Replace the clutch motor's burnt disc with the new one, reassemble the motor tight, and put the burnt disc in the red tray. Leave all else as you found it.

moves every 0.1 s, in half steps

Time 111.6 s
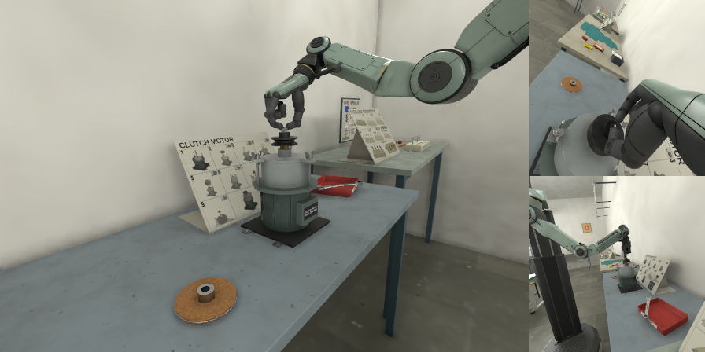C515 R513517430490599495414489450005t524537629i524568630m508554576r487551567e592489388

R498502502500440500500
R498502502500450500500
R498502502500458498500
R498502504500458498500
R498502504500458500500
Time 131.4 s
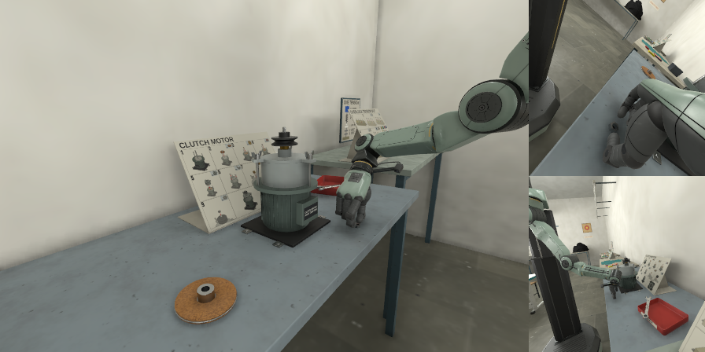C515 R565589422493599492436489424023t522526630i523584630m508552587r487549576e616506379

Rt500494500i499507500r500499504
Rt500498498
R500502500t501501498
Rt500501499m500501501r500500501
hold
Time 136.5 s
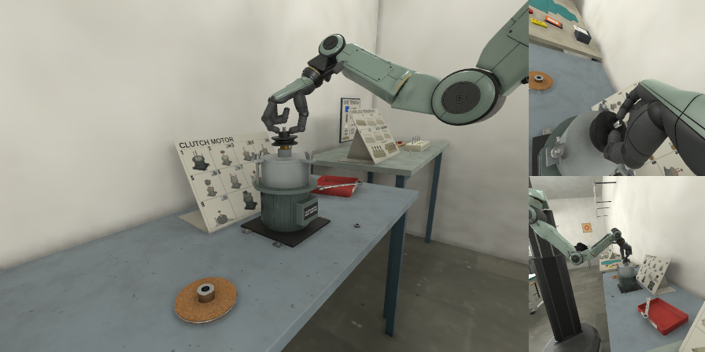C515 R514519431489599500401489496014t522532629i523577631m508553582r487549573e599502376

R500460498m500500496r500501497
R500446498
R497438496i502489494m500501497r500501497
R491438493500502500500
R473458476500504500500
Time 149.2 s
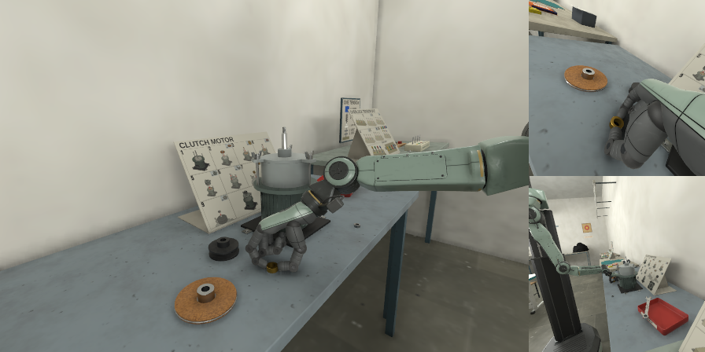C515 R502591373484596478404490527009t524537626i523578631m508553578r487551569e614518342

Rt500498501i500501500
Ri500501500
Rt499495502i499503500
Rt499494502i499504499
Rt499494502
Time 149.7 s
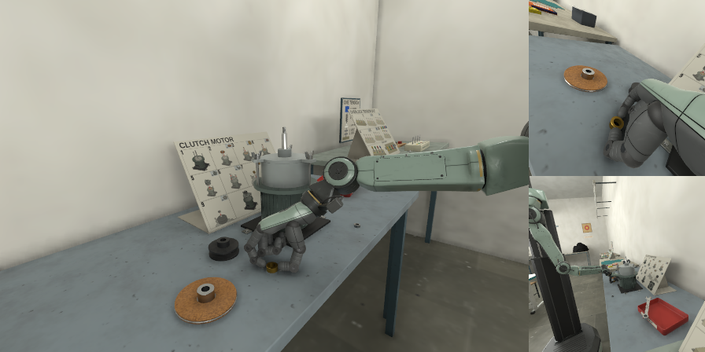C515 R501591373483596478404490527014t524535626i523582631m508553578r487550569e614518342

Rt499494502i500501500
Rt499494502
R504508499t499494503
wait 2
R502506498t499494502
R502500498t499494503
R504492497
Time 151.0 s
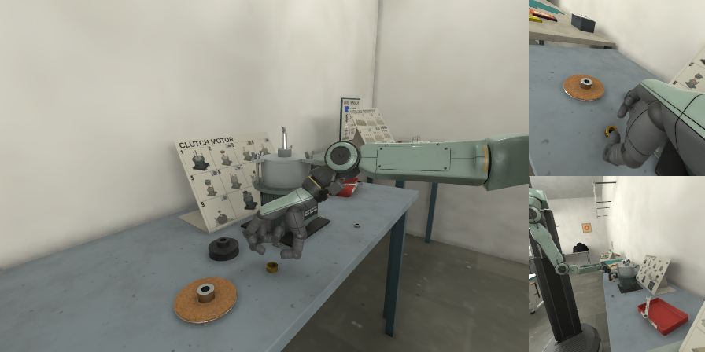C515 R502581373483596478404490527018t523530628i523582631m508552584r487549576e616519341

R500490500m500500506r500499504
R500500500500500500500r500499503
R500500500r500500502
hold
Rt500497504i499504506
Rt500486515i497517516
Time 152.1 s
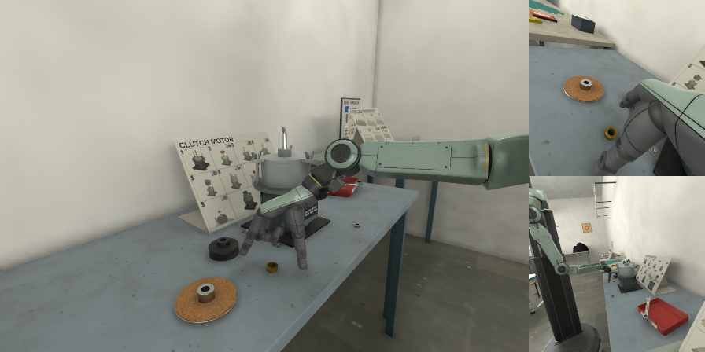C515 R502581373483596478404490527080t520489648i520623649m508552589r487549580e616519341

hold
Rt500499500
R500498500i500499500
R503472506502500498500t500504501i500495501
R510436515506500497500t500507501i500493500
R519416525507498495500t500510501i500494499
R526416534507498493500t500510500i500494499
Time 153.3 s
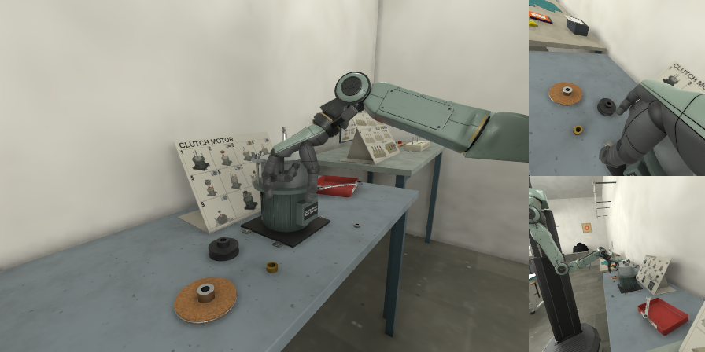C515 R514548389491599488403494525046t520511649i520599650m508552589r487549580e616518344

R539434554509498493500t500510500i500489500
R539434556509498493500t500510500i500494500
R541438556507498493500t500509500i500495500
R541442558507500493500t500499500i500497500
R541448556507500493500t501510498i502485497m500500498r500500498
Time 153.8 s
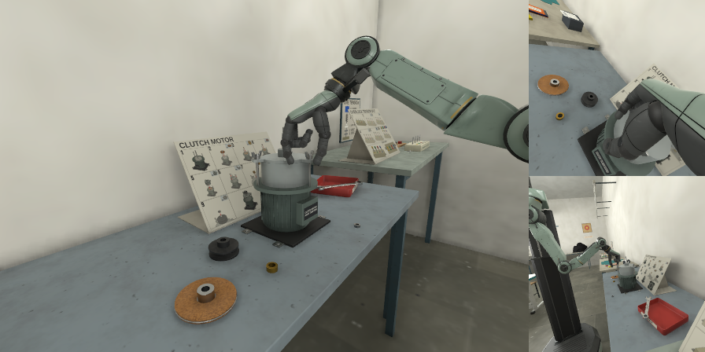C515 R524533402495600495403497523027t520525649i520588650m508552589r487549580e613516352

R536458549507498495500t500501500i500498500m500500501r500500501
R529472542505498495500t500505499i500496499m500500501r500500501
R522490531t499498501i498505501
R516504520502500496500
R509512511
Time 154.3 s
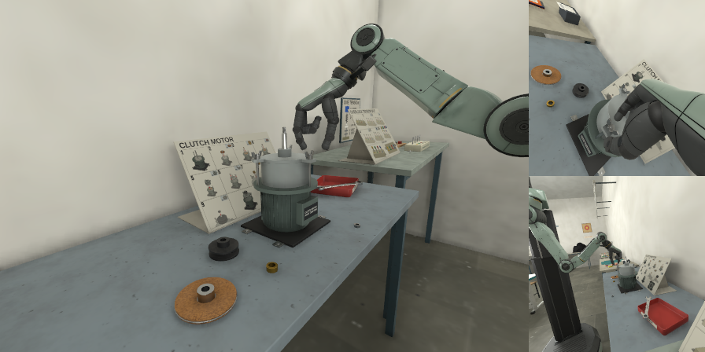C515 R533525414499600499403500522022t520527649i520584650m508552589r487549580e611514358

R502514502
R500516500i500501500
R500516500
R500510500
hold
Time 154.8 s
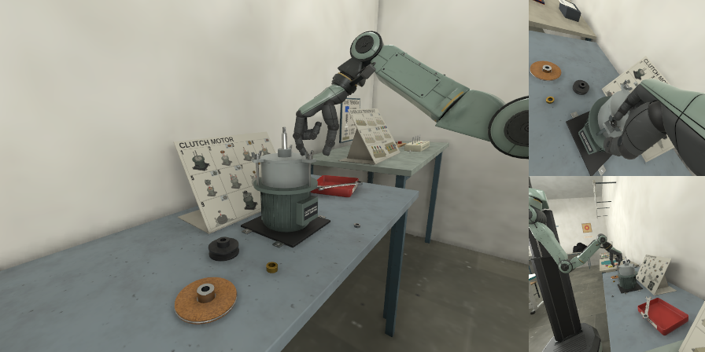C515 R533529415500600500403500522024t519526649i520586650m508552590r487549580e613515357

hold
R499498490
R501494480
R507496477
R515498478
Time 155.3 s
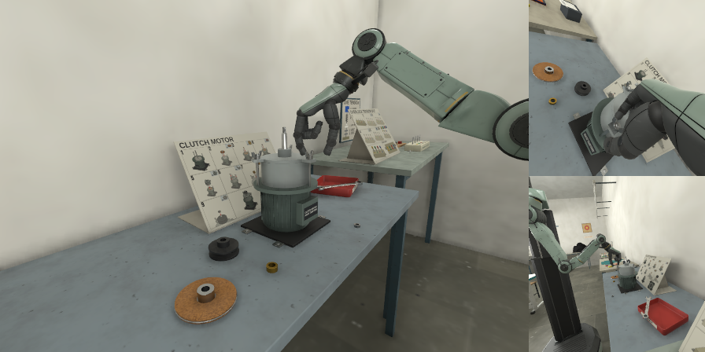C515 R533529412500600500403500523025t519526649i519588650m508552590r487549580e613516355

R521500480i500497500
R524500487i501496500
R525500495i501494500
R524500503i501493499
R521500511i500493499
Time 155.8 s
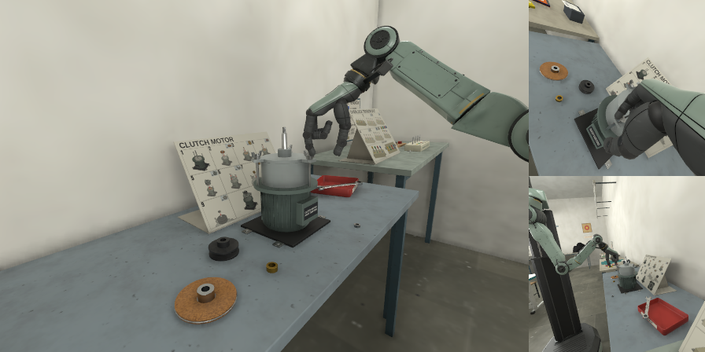C515 R539529409500600500403500522025t519526649i520587651m508552589r487549580e617517352

R518498516500500500500
R511498522i500496499
R505500525
R497500526i499499499
R490500527
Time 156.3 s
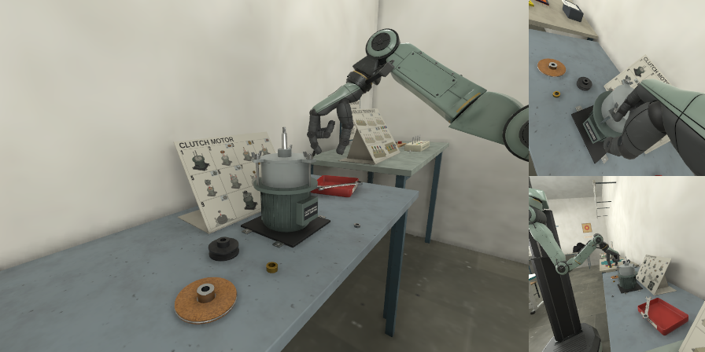C515 R542528414500600500402500522022t519526649i521582649m508552589r487549580e617516355

R485498524i498502501
R480498518i498504501
R476500511i498505501
R475500505i498507501
R476502497i498508501
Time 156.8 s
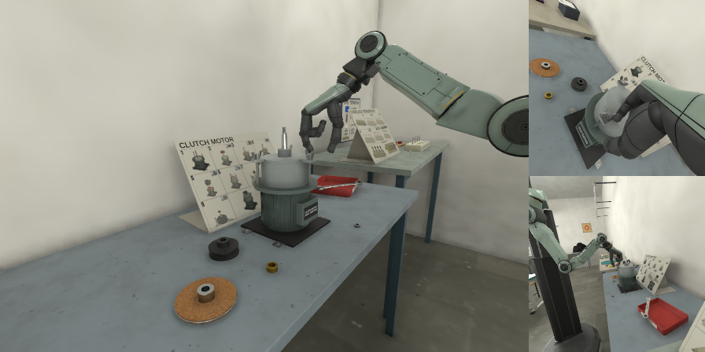C515 R536528419500600500403500522021t519527649i520581649m508552589r487549580e613514359

R477500489i498508501
R482500482i498507501
R489500478
R497500475i499503500
R502500472i499500499
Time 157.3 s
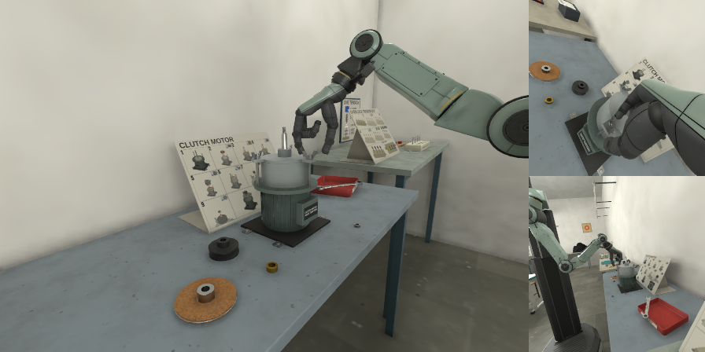C515 R532528414500600500403500523026t519527649i519590651m508552590r487549580e612515357

R510500473
R515500478i500497499
R520500482i500495499
R524500487i500494499
R525500495i500493500
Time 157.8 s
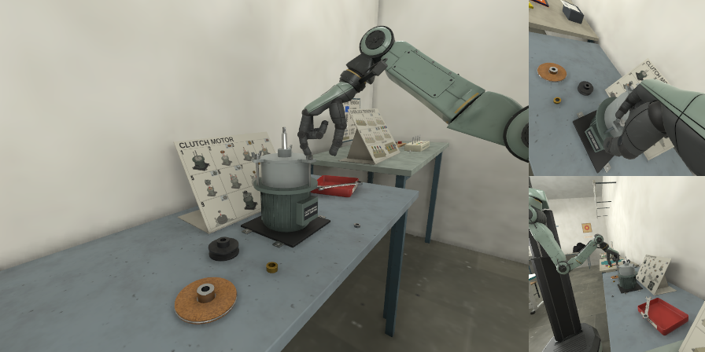C515 R536528409499600500403499522026t519526649i519591650m508552590r487549580e616517353

R524498503i500493500
R521500509i500492499
R518500516i500493499
R511500522i500494499
R505498525
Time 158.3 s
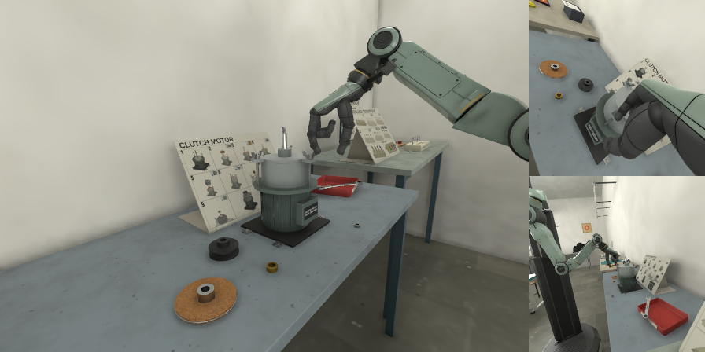C515 R541528412499600500402499522023t519526649i520583650m508552589r487549580e618517353

R498498528i500498500
R490500527i499500500
R483500522i499503500
R482500518i499505501
R487500510i498506501
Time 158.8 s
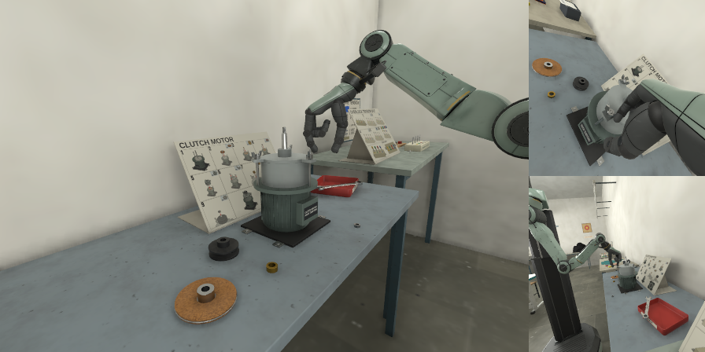C515 R539528418500600500402500522020t519527649i520579649m508552589r487549580e615515358

Ri498507501
Ri498508501
Ri498508501
Ri498508501
R494500501
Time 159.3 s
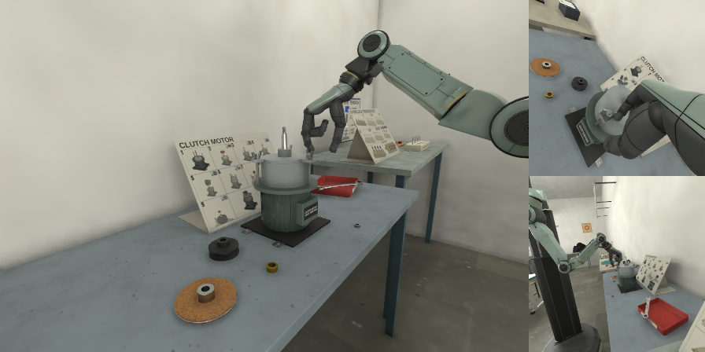C515 R538528418500600500403500522023t519527649i520584650m508552590r487549580e614515358

R484500502i498506500
R478502499
R479502493i499505500
R481500488
R484498480i499502500
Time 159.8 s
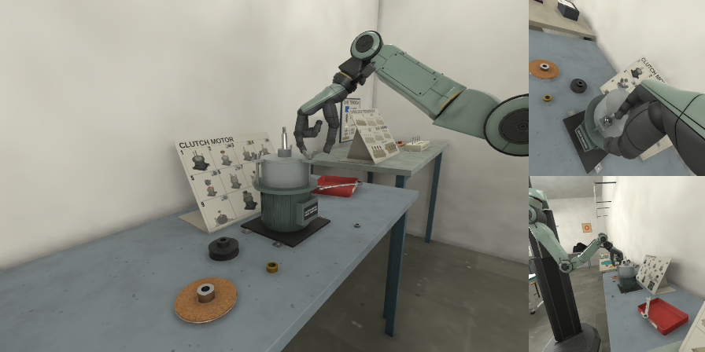C515 R534528418500600500403500523025t519527649i519589650m508552590r487549580e612514359

R491498477
R499500474i499499500
R506500472i500498500
R513500476i500497500
R517500480i500495500
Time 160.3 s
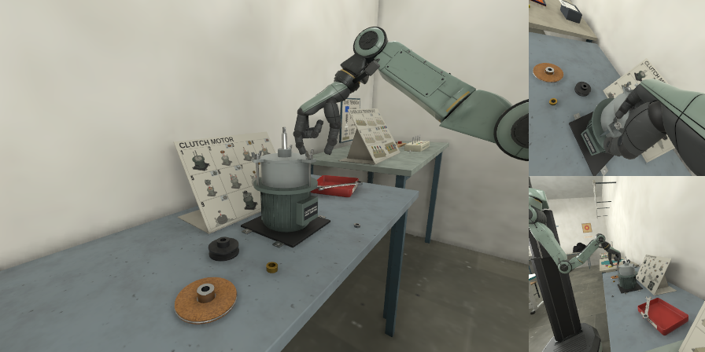C515 R534528411500600500403500523026t519526649i519591650m508552590r487549580e614516355

R520500484
R525500491i500493499
R527500497i501492499
R524500505i501491499
R521500513
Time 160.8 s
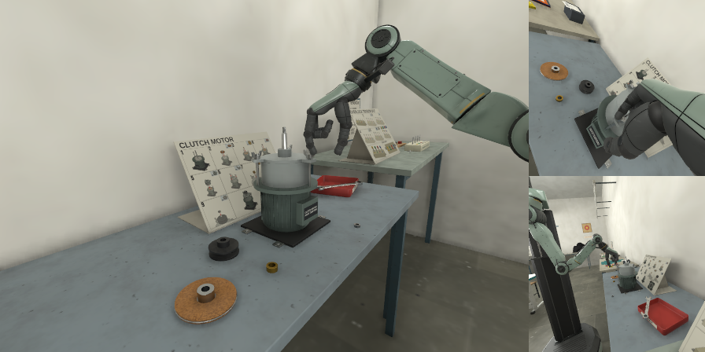C515 R539528409500600500402499522024t519526649i520586650m508552589r487549580e617517352

R516500520i500494499
R507500523i500497499
R501498526
R494498528i499501500
R489498525i499502500
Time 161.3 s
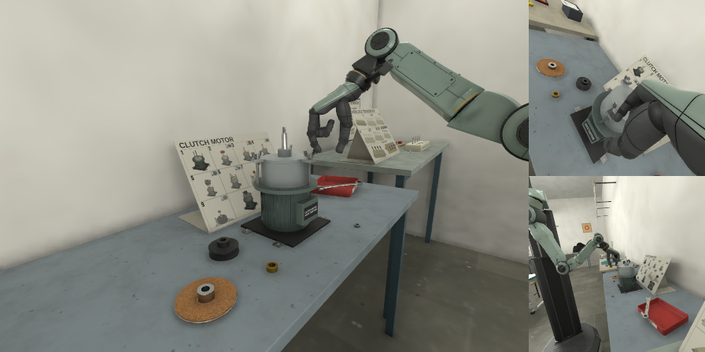C515 R541528415500600500402500522021t519526649i520580649m508552589r487549580e616516356

R483500520i498504500
R478500515i498505501
R475500509i498507501
R476502501i498508501
R476502495i498508501
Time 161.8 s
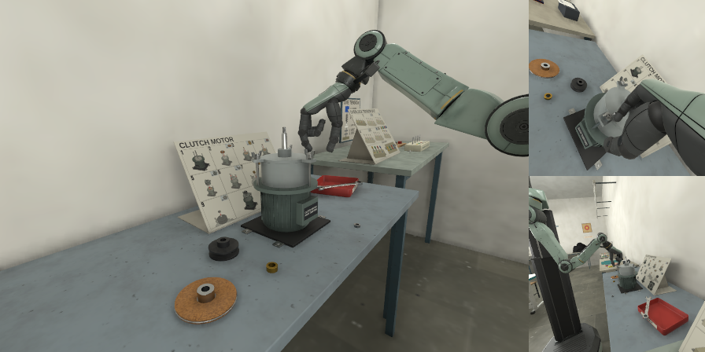C515 R536528419500600500403500522022t519527649i520582649m508552589r487549580e613514359

R479500487i498507501
R484498480i498505501
R493500475
R499500474i499502500
R505500474i499500500
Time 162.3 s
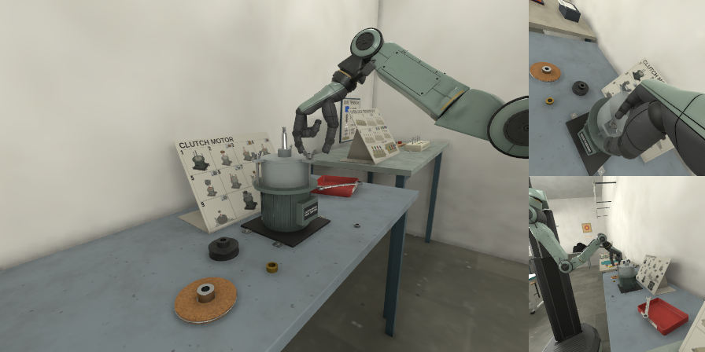C515 R532528414500600500403500523026t519527649i519590651m508552590r487549580e612515357

R509500479i499498499
Ri500496499
R497502508i500495499
R489504523i500497500
R486504528i500498500
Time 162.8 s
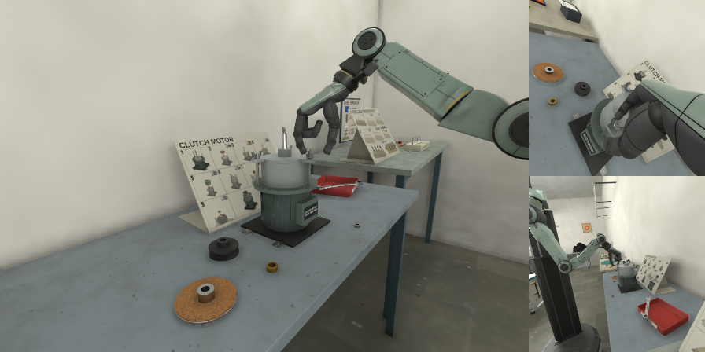C515 R532528413500600500403500522024t519526649i519587650m508552589r487549580e612515356

R486504528
R486504526
R489500521
R495500509
hold
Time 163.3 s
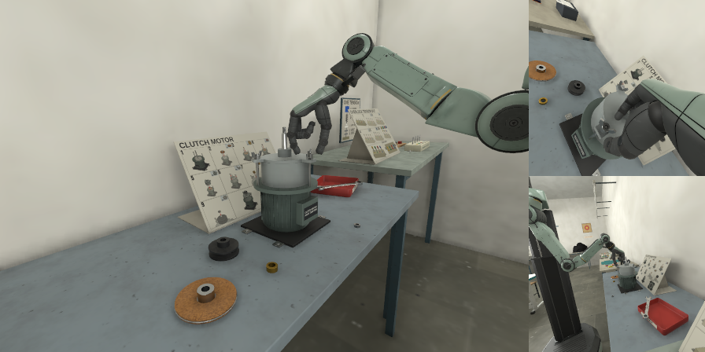C515 R529529419500600500403500522024t519526649i519586650m508552589r487549580e610513361

hold
hold
Rt500504500i500497500
Rt500506500i501495500
Rt500506500i501495500
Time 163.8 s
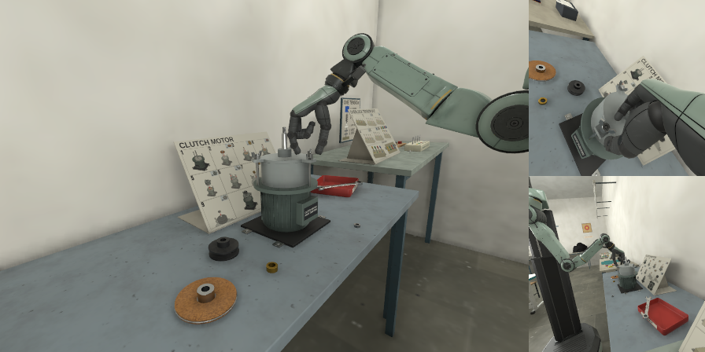C515 R529529419500600500403500522019t519530649i520584650m508552589r487549580e610513360

Rt500505500i501495500
Rt500505500i500495500
Rt500505500i500495500
Rt500505500i500495500
Rt500505500i501495500
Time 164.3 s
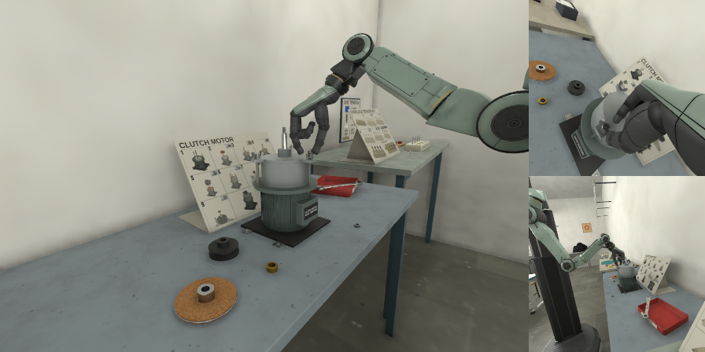C515 R529529419500600500403500522007t520538649i521576650m508552589r487549580e610513360

Rt500505500i501495500
Rt500505500i501495500
Rt500506500i500495500
Rt500506500i500495500
Rt500506499i500495500
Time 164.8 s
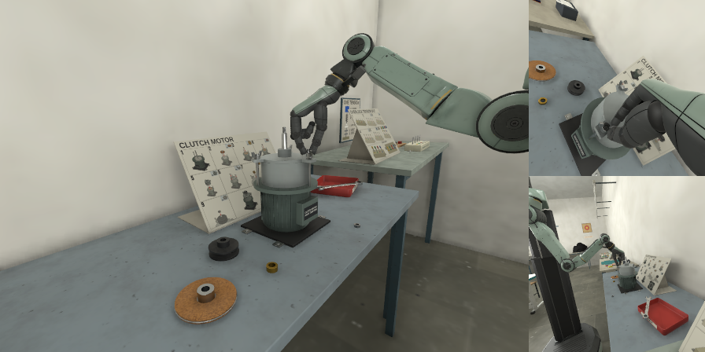C515 R529529419500600500403500522000t519545649i522568650m508552589r487549580e610513360

Rt500505499i501495500
Ri501496499r500500499
Rt501508497i501493497m500500497r500500497
Rm500499496r500500496
Rt501507498i500495498m500500496r500500496
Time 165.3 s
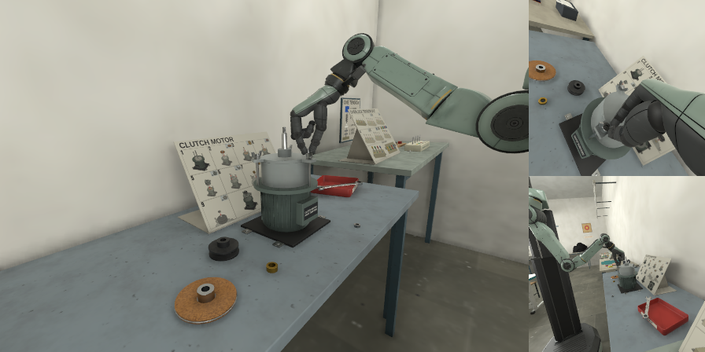C515 R529529419500600500403500522000t519547649i522566650m508552587r487549577e610513360

R500496500t501506498i501495498m500500496r500500497
R500490500m500500496r500500497
R500484500m500500496r500500497
R500478500
R500466498500498500500m500501497r500501498
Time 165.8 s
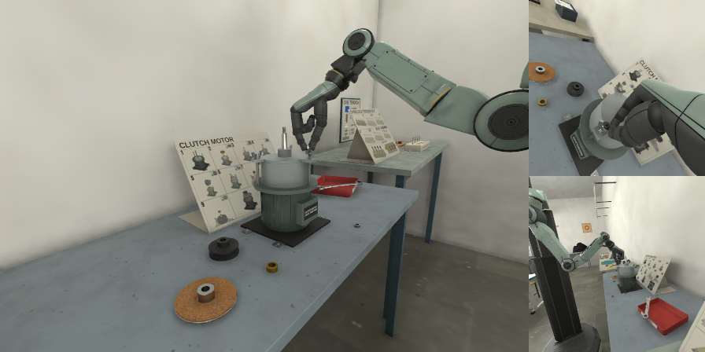C515 R529526419500600500403500522000t519548648i522567650m508552581r487549572e609512361

R499448494500496500500
R497456475500494500500
R493500443500492500500i501494498r500501499
R492546424498490498500t501507498i501492498m500500499r500501498
R493576427498490500500t501506498i501494498m500501498
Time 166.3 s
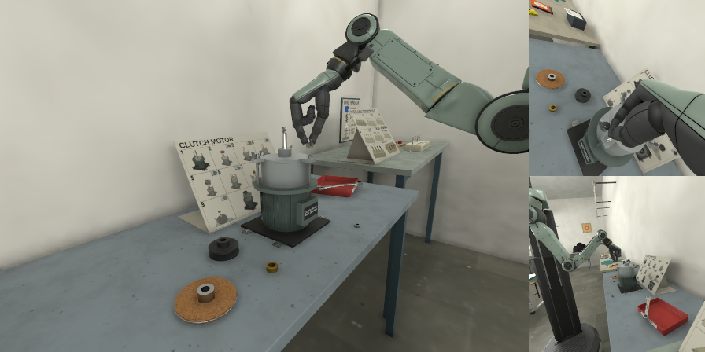C515 R528523408500600500401500516000t519548648i522566650m508553579r487550570e609513358

R494592437500490500500
R495600445500490500500t501505499
R495600449500490502500t501506498i501493498
R495602449500490502500t501508498i501492498r500501499
R495602449500490500500t501509497i501491497
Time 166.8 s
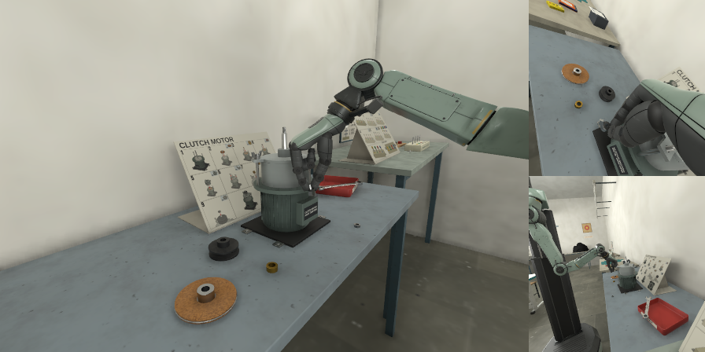C515 R526550393500600500400500506000t520548648i522566650m508554577r487551569e619519344

R496604453500490500500t501510497i502489496m500500499
R497600459500490502500t501511496i502488495r500500499
R497592463500492502500t501512496
R497576473500494502500
R498556484500494502500
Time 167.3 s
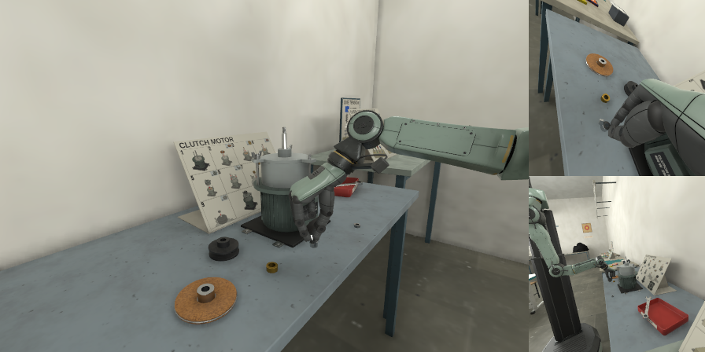C515 R525576382500600500400500498000t520548648i522566650m508554576r487551567e625521338

R499538492
R501526496
R500520500t502510497i502490497
R500514500t501506498i501494498m500500499
R500510500t501504499i501495499m500500501r500500501
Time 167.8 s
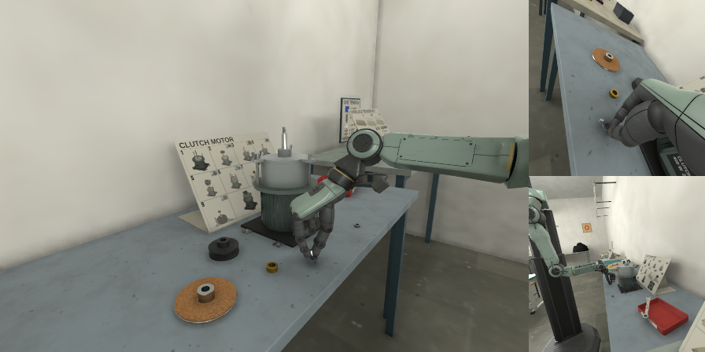C515 R525583381500600500400500496000t520548648i522566650m508554576r487551567e625521337

hold
Ri501494498m500499502r500499502
hold
hold
Rt500503499i500497499
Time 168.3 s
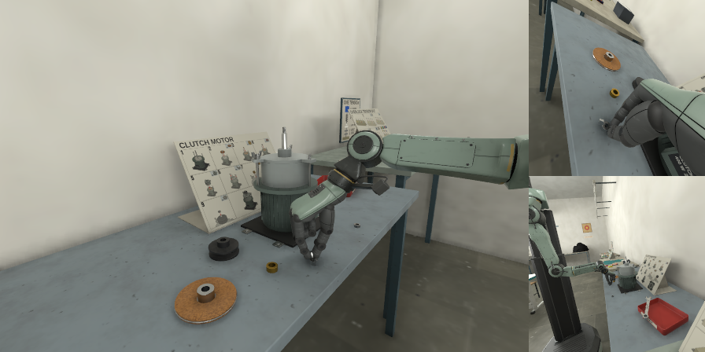C515 R525584381500600500400500496000t520547649i522566650m508553578r487550570e625521337

Rt500501500i500499500r500500499
Rt500499500i500501500
R500502500
Rt500499500i500501500
Rt500499500i500501500
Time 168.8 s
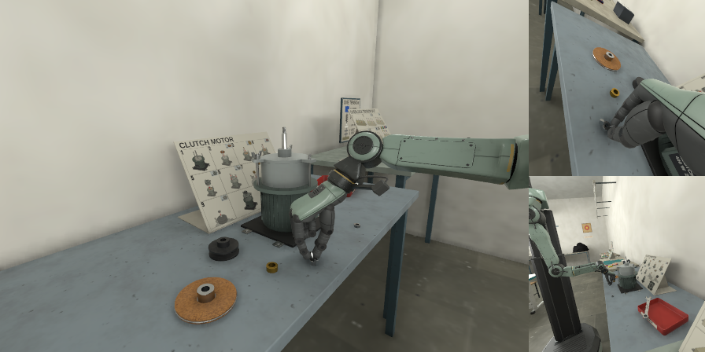C515 R525584381500600500400500496000t520546649i522568650m508553578r487550569e625521337

Rt500495500i499505500
Rt500492500i499508500m500500502r500499505
Rt500489500i498510500m500497505r500499506
Rt500489500i498511500m500499508r500498507
Rt500489500i498511500r500499506
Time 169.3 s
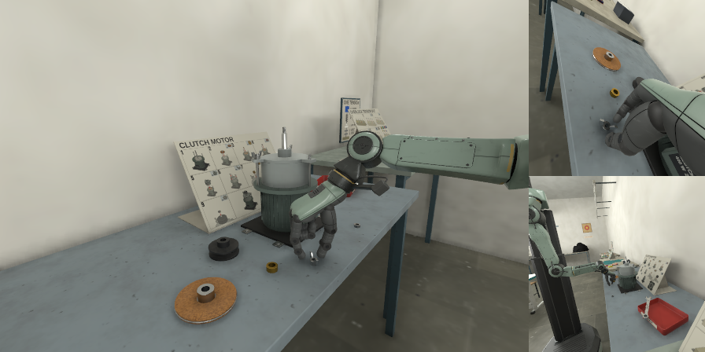C515 R525584381500600500400500496015t519532649i520581650m508551585r487548576e625521337

Ri499507500m500502504
Rm500500503r500500503
Rm499500503
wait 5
R500498500
R500492500
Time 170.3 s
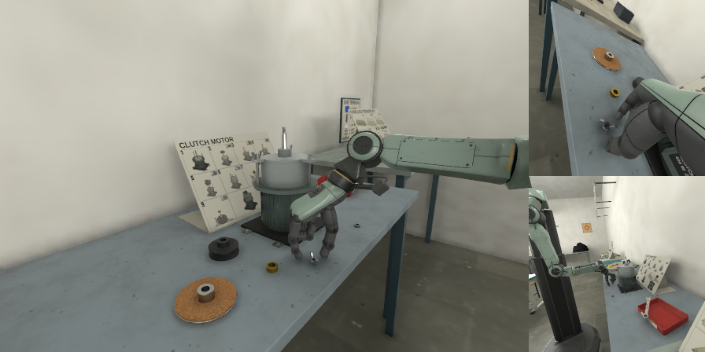C515 R525584381500600500400500496023t519527649i520586650m508552589r487548580e625521337

R500480500
R502468500
R502458502
R505440507
R512414514
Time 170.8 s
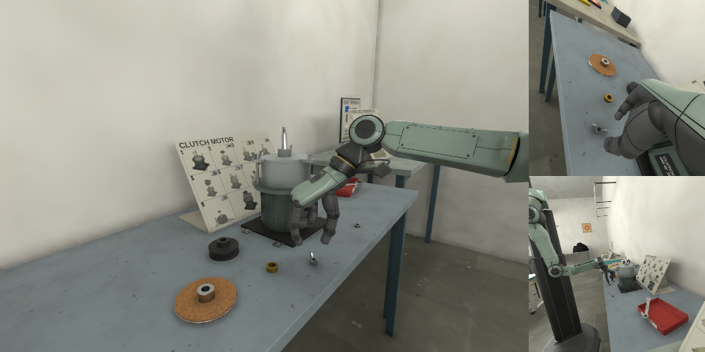C515 R525574381499600500400499496023t519527649i520586650m508552589r487548580e626521337

R523398523
R536394537
R544398548
R551404559
R552410569
